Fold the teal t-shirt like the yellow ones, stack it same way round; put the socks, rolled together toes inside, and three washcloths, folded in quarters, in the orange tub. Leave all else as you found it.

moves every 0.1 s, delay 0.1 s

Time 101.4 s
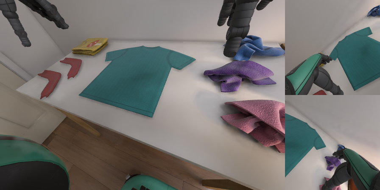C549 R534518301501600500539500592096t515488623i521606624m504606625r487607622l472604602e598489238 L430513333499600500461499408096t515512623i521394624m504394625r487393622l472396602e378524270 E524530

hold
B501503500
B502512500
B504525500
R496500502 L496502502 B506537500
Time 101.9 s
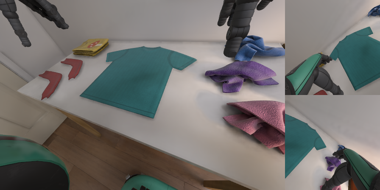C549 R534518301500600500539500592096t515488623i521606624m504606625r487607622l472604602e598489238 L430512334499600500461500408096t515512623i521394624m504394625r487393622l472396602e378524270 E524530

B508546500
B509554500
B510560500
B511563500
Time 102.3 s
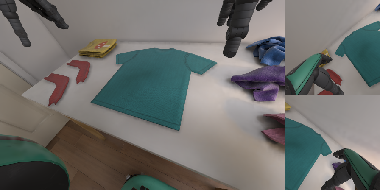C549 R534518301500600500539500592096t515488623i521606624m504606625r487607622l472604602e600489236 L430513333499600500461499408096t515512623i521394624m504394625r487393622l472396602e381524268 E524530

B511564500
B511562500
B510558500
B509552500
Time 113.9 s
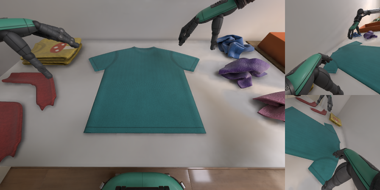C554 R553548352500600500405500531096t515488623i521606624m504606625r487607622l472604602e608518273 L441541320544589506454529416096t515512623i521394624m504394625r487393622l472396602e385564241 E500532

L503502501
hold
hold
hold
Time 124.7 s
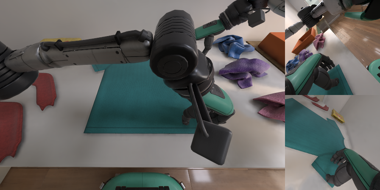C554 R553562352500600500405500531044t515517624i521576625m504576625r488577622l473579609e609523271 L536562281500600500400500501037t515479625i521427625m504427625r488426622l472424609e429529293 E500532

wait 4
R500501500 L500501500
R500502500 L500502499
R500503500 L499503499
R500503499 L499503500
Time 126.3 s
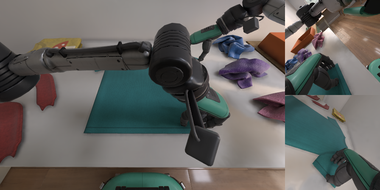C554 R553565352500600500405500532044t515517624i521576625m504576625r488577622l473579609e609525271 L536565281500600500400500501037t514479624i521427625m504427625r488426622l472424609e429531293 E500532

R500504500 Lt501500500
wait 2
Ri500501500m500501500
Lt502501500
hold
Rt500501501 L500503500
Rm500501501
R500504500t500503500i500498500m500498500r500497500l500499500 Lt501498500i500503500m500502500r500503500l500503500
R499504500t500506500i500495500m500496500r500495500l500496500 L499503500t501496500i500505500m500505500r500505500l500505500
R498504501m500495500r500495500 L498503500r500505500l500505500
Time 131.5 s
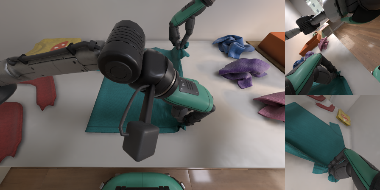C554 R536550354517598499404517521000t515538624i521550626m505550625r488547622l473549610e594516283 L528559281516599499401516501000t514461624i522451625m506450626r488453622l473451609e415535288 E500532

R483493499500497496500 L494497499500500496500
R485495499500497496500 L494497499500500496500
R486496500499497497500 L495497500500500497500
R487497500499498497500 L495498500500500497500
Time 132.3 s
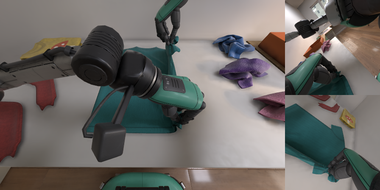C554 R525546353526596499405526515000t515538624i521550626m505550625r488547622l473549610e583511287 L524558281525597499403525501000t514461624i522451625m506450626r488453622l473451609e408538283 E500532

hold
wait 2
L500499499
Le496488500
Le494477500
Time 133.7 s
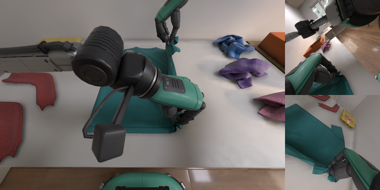C554 R525546353526597499405526515000t515538624i521550626m505550625r488547622l473549610e583511287 L524558281525597499403525501000t514461624i522451625m506450626r488453622l473451609e405525283 E500532

R495500499499498499500 L498500500500500498500
R489501499499497497500 L496500500500500496500
R485502499499497496500 L494500500500500494500
R484503499499496495500 L494499500500499493500
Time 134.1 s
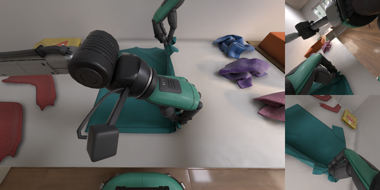C554 R522547353529596499405529512000t515538624i521550626m505550625r488547622l473549610e581511288 L523558281529596499404529501000t514461624i522451625m506450626r488453622l473451609e403526282 E500532

R483505499499496494500 L494500499500499493500
R482506499499495494500 L493500500500500493500
R481507499499495494500 L493500500500500492500
R481508499498495494500 L493500500499500492500
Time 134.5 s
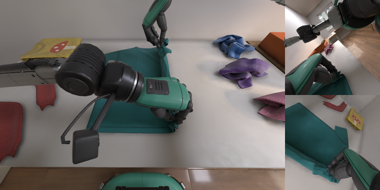C554 R515549353537593499407536505000t515538624i521550626m505550625r488547622l473549610e572510291 L521558281539592500408539501000t514461624i522451625m506450626r488453622l473451609e397530277 E500532

R482509499498496493500e472497503 L493501500500500492500
R483510499499496492500 L493502500500500491500
R484510499499497493500 L493503500500500491500
R485512499499497493500 L494503500500500492500
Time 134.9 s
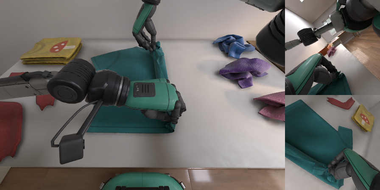C554 R508553353546589500411546498000t515538624i521550626m505550625r488547622l473549610e560510292 L518558281550586499414550501000t514461624i522451625m506450626r488453622l473451609e392535271 E500532

R488513499499498493500 L495504500500500493500
R489513499499498494500 L495505500500499493500
R491511499499498495500 L496505500500499494500
R493509499500498496500 L496504500500500496500
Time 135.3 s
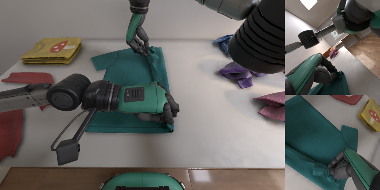C554 R503559352554584499416554494000t515539624i522550626m505550625r488547622l473549610e549512293 L516560281559580500420559500000t514461624i522451625m506450626r488453622l473451609e388540265 E500532

R496505499500499497500 L498502500500500498500
hold
hold
hold
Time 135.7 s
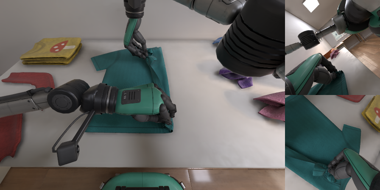C554 R502561352557582500418557493000t515539624i522550626m505550625r488547622l473549610e545513292 L516561281562579500421562500000t514461624i522451625m506450626r488453622l473451609e386543262 E500532

hold
hold
L500499499
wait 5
R499500500500500502500t504530485i498483492m500495496r500503500l499502500 Lt505470486i497515493m499508496r500498500l499497500
R498500500500500503500t502511495i499501499m499506499r499511501l498510501 L499499500500500502500t503490495i498500498m499495498r500493500l497488501e500494502
R498500500500501503500t500489500i500515501m499514500r499520500l499518501 L499499500500500504500t501511500i500485501m498486500r499481501l498482501e500491504
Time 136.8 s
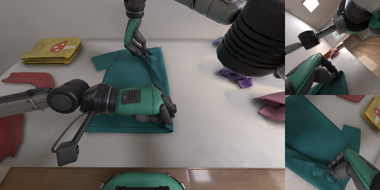C554 R501561352556583500418556493000t515539624i521550626m505550625r488548622l473549610e545513293 L516560281561579500421561500000t514461624i522450625m506450626r488452622l473451609e386542262 E500532

R498499500500501504500t501482501i501519500m500518501r500520500l500521500 L498499499500500504500t502518501i499481501m499482501r500481500l500481500e500492503
R498500500501501504500t501478501i500519499m500515500l501512499 L498500499500500504500t502521501i499482500m499485500e500494502
R498500500501501504500t500489500i500510499m500510500r501507499l502506499 L497500500500500505500t500511500i499489499m500490499r501491499l501493499e500494502
R498499499501501505500t500497500m500504500l501504499 L498499500500501505500t500503500i500496499m500496499l501495499e501494503
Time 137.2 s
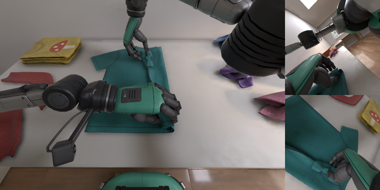C554 R500561352552586499415552495028t515525625i521568626m504567625r487569622l472570610e548513293 L515560281557582500418557500028t515475625i521433626m504432626r487433622l471431610e386539263 E500532

R498500499500501505500 L498500499500501505500r500497500
R498500500500501505500i500499500r500501500 L498499500500500504500l501498500
R497500500500501504500t500501500 L497500500500500504500t500499500
R497499500501500504500 L498499500500500503500
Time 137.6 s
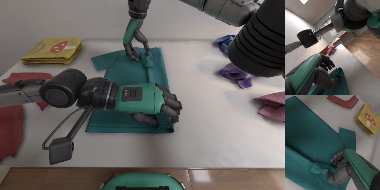C554 R499561352546589499411546496035t515522624i521572625m504571625r488572621l473574609e551514293 L513561281551586499414551501035t515478624i521429625m504428625r488428622l472426609e387537265 E500532

R498500500501500503500 L499499499500500503500
hold
hold
hold
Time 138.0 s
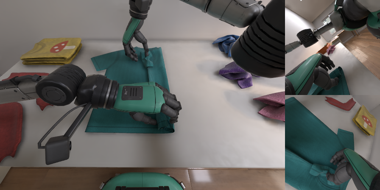C554 R498561352542591500409542497034t515522624i521571625m504571625r488572621l473574609e553515294 L513561281547588499412547500034t515478624i521429625m504428625r488428622l473426609e387536265 E500532

R504498499500500504500t500494500i500506500m500506500r500506500l500506500 L501499500500500503500
R507498499500501507500t500489500i500511500m500511500r500511500l500511500 L503499500500500507500
R510498500500502509500 L504499500501500509500
R509498500500501510500 L504500501501500510500
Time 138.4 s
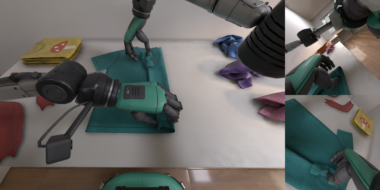C554 R499561352537593500407537498044t515518624i521576625m504577625r488577621l473579609e558515294 L513561281543590499410543500034t515478624i521429625m504428625r488428622l473426609e389534268 E500532

R509498500500501511500 L503500501500501510500
R508499500500502512500e526505497 L503500500500501511500
R506500500500502513500 L503500500500500513500
R504500500500501514500 L503501500501500513500
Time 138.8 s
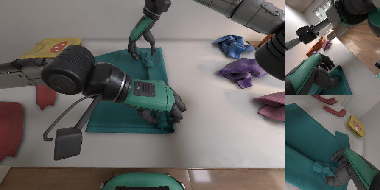C554 R502560352524597499403524499055t515512624i521582625m504582625r488583621l473585609e568518293 L514561282531595499405531501034t515478624i521429625m504428625r488428622l473426609e394530274 E500532

R502504500500500514500 L502502500501500513500
R501507500500500514500 L500503501500500514500e518483514
R499506499500500513500 L499503501500500513500
R497504500500501511500 L498502500500500511500
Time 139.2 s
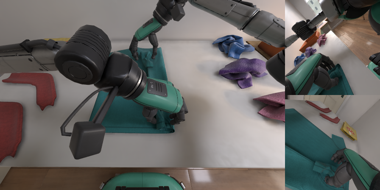C554 R503562352501600499400501501056t515511624i521582625m504582625r488583621l473585609e577524291 L514562282509600500400509501034t515478624i521429625m504428625r488428622l473426609e402524281 E500532

R492502500500501507500 L494501500500499507500
R488500499500501504500 L491501501500499504500
R483500499500501502500 L488500501500499503500
R482500500500501502500 L487500500500499503500
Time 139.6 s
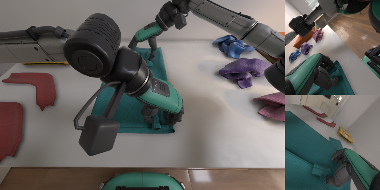C554 R499563352489599500401489502056t515511624i521582625m504582625r488583621l473585609e579528291 L511563283497600500400497500034t515478624i521429625m504428625r488428622l473426609e404520282 E500532

R481499500 L486500500500499503500
R480499500500501502500e490497503 L486500501501499503500
R481499500500502502500 L487500501501499503500
R483500500 L488500501500499503500
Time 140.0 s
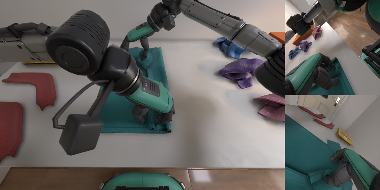C554 R491563352487599499401487504056t515511624i521582625m504582625r488583621l473585609e575527292 L505563283493600500400493498034t515478624i521429625m504428625r488428622l473426609e401520279 E500532

R484499500500501501500 L490499500500499503500e495495495
R485499500500502501500 L490499500500499503500e494496495
R486499500500502501500 L490499500500499502500e494496494
R486499500500501501500 L490500501500499502500e496498495
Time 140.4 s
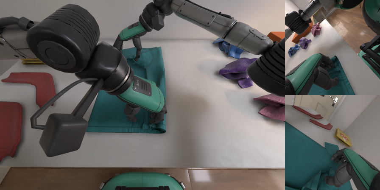C554 R484562352485599499401485506056t515511624i521582625m504582625r488583621l473585609e570527293 L500563283489599501401489497034t515478624i521429625m504428625r488428622l473426609e398519277 E500532

R487499500500501501500 L491500501500499503500
R488499501500502501500 L492499500500499503500
R489499501 L493499500
R489499500500501501500 L493499500500499502500
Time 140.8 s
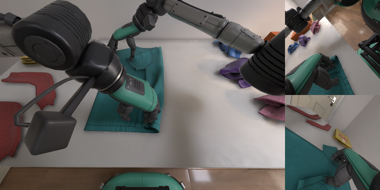C554 R478562353484599499402484508056t515511624i521582625m504582625r488583621l473585609e566527294 L496562283485599500401485495034t515478624i521429625m504428625r488428622l473426609e396518275 E500532

R491499500 L493499500
R493499500500501501500 L495499500
R496499500 L497500500500500501500
hold
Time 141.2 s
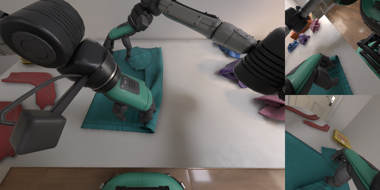C554 R474562353483598499402483510056t515511624i521582625m504582625r488583621l473585609e564527294 L493562283484599500402484494034t515478624i521429625m504428625r488428622l473426609e394518274 E500532

hold
L503500499
L505500499500500499500
L507499500500500498500
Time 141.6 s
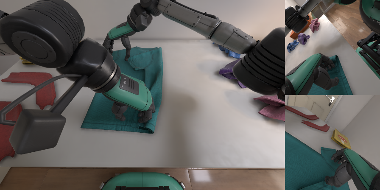C554 R474562353482598499402483510056t515511624i521582625m504582625r488583621l473585609e563527294 L493562283483598500402483494034t515478624i521429625m504428625r488428622l473426609e395518274 E500532

L508499500501500498500
L508500500501500498500
L509500499500500498500
L509500499500500497500
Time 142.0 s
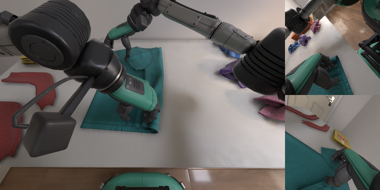C554 R474562353482598499402483510056t515511624i521582625m504582625r488583621l473585609e563527294 L496562283485599501401485494034t515478624i521429625m504428625r488428622l473426609e396518276 E500532

L510500499500500497500
L510500499500500497500
L511500500500499497500
L510500500500499497500
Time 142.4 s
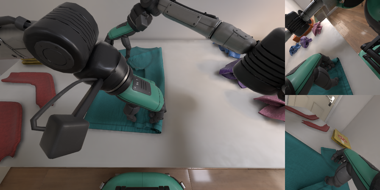C554 R474562353482598499402483510056t515511624i521582625m504582625r488583621l473585609e563527294 L501562283489599501401489494034t515478624i521429625m504428625r488428622l473426609e398519277 E500532

L510500499500500496500
L509500499500500496500
L509500499500500497500
L509500499500500497500e502497502
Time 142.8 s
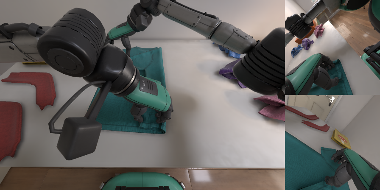C554 R474562353482598499402483510056t515511624i521582625m504582625r488583621l473585609e563527294 L505563283494600500400494494034t515478624i521429625m504428625r488428622l473426609e400520279 E500532

L508500499500500497500e501497501
L506500499500500497500e502501501
L505500499
L503500499500500499500
